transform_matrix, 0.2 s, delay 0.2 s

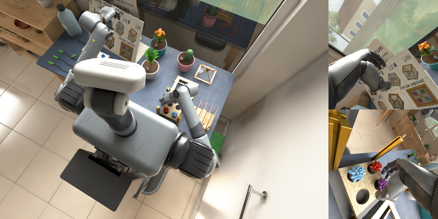R 379 -5 909, 19 3 -98, -52 85 -8, 54, tips 17 13 123, 27 87 124, 6 80 124, -13 40 66. L 551 446 1168, 32 14 -94, -94 -10 -34, 50, tips 17 -13 124, 27 -80 125, 6 -80 125, -13 -40 67. Base. Camera -15 -147 1924, 31 14 -94, 47 -88 3
right matrix: -0.834 -0.518 0.189 0.379 -0.522 0.852 0.028 -0.005 -0.176 -0.076 -0.982 0.909; gripper: 0.054; thumb: 0.017 0.013 0.123; index: 0.027 0.087 0.124; middle: 0.006 0.080 0.124; ring: -0.013 0.040 0.066
left matrix: 0.138 -0.936 0.325 0.551 -0.986 -0.098 0.138 0.446 -0.097 -0.339 -0.936 1.168; gripper: 0.050; thumb: 0.017 -0.013 0.124; index: 0.027 -0.080 0.125; middle: 0.006 -0.080 0.125; ring: -0.013 -0.040 0.067
base: 0.000 0.000 0.000

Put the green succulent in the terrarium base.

right matrix: -0.836 -0.513 0.194 0.381 -0.518 0.855 0.025 -0.008 -0.179 -0.080 -0.981 1.002; gripper: 0.051; index: 0.026 0.080 0.124
left matrix: -0.264 -0.917 0.300 0.498 -0.949 0.302 0.089 0.462 -0.172 -0.261 -0.950 1.126; index: 0.027 -0.081 0.125; ring: -0.013 -0.040 0.066
